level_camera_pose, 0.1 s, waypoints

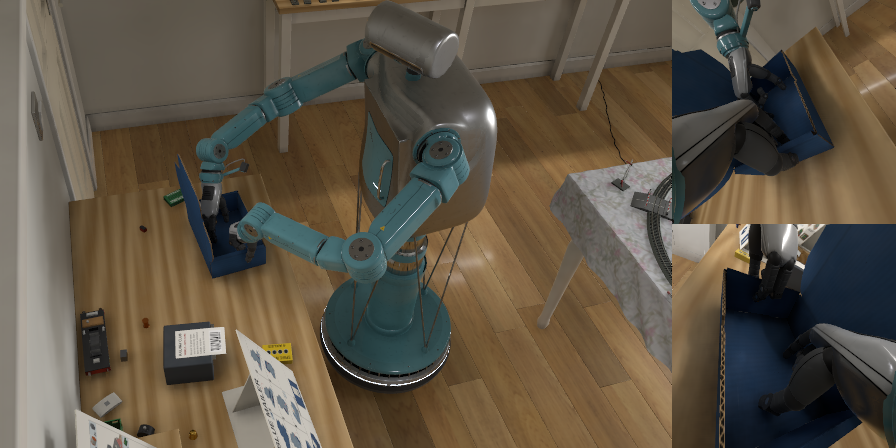R -228 1436 1374, 21 98 -6, -28 0 -96, 46, tips 16 4 124, 16 88 125, 6 43 73. L -145 1402 1252, 4 100 -9, 63 -10 -77, 3, tips 14 -32 124, 16 -57 124, 7 -42 83. Base. Camera 1453, 5 71 70, 100 -7 0
R443859594521598494472500404046t500500500i500500500m500500500 L464851563504600491563490423003t500500500i500500500m500500500 B500500500

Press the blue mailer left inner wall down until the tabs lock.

R444864594521597494472500404044t499503500 L464855562506599491563489423000t502487496i501506498m499497508
